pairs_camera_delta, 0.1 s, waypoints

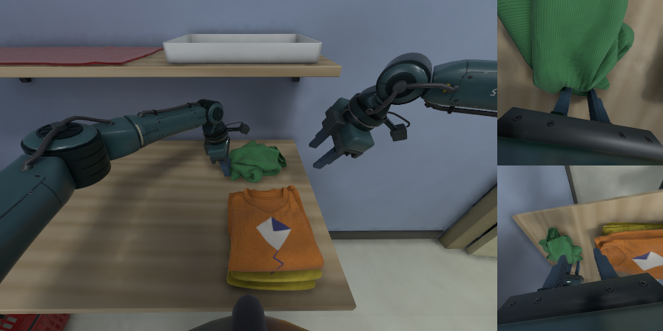R 163 -28 458, -34 49 80, -1 85 -52, 49. L -72 10 650, 16 73 66, 0 67 -74, 30. Base. Head 0 38. Camera 1204, 0 -79 -62

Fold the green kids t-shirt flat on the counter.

R: position x=+0 y=+0 z=+2 rotation rx=-0.3 ry=+0.4 rz=-0.4 | L: position x=+0 y=+3 z=+2 rotation rx=-0.1 ry=+0.0 rz=+0.1 grip=-14 | base forward=+0 left=+0 turn_left=+0.0 | head pan=+0.0 tilt=-0.9
